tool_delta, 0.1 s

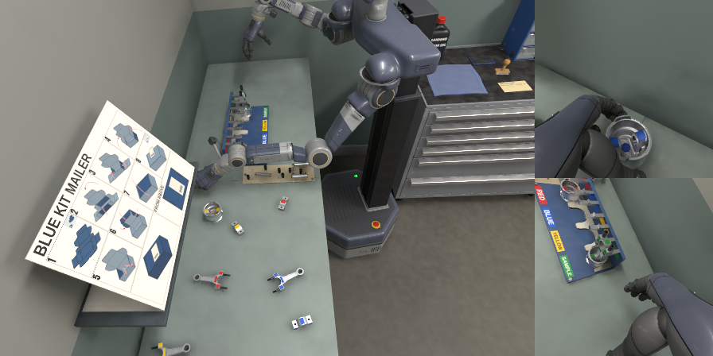R -113 832 1476, 22 97 14, -81 26 -53, 96, tips 15 -12 123, 21 106 124, 4 106 125, -13 107 122, -28 104 102. L -380 1041 885, -47 74 48, 71 0 71, 78, tips 15 0 125, 24 -94 125, 6 -93 126, -10 -40 66, -21 -39 59. Base. Camera 1074, -7 77 64, 100 9 0

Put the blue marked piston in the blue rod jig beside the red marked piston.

R500500500 L500500500500500500491t500496500i500505500m500505500r500500500l501500499 B500500500
